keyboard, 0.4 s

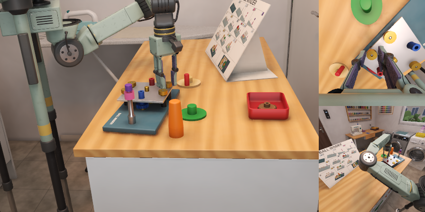R 0 396 1110, 0 100 0, -88 0 -47, 33. Base. Camera 473, -3 40 92, 100 6 0

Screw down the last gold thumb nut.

> q51
